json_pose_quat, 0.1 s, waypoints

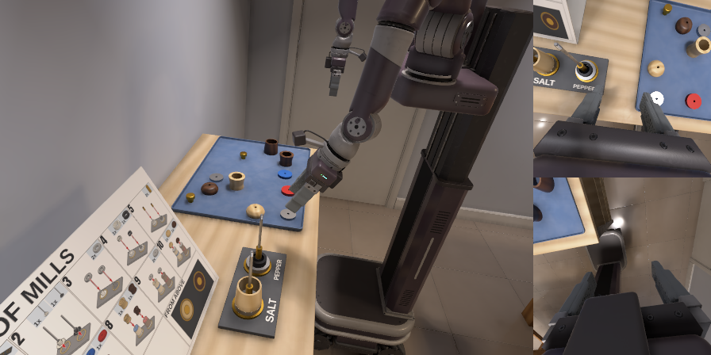R 266 -211 1064, 0 0 -100, 0 -100 0, 94. L 349 458 992, 49 0 -87, -2 -100 -1, 62. Base. Camera 347 1103 1431, 9 -85 -52, -98 -16 8
{"right": {"position": [0.266, -0.211, 1.064], "rotation": [0.001, -1.000, -0.001, 0.001], "gripper": 0.094}, "left": {"position": [0.349, 0.458, 0.992], "rotation": [0.001, -0.967, 0.009, -0.256], "gripper": 0.062}, "base": [0.000, 0.000, 0.000]}

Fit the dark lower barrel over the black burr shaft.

{"right": {"rotation": [0.000, -1.000, 0.000, 0.001]}, "left": {"position": [0.354, 0.399, 0.987], "rotation": [-0.025, -0.963, 0.083, -0.257]}}
